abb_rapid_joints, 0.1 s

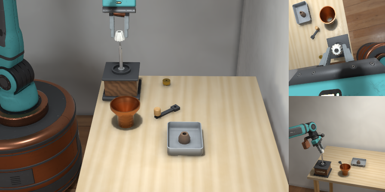R joints -7 0 96 -22 74 -112, 699 0 236, 22 -34 -91, -83 -56 0, 36. Camera 1664 -1142 939, -51 67 -54, 81 59 -2
MoveAbsJ [-7.4,-0.4,96.5,-22.4,74.0,-112.0], vmax, fine, tool0;
g_MoveTo 35.9;

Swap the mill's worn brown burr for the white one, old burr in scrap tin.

MoveAbsJ [-7.5,-0.4,97.2,-22.5,73.3,-111.6], vmax, fine, tool0;
g_MoveTo 27.0;
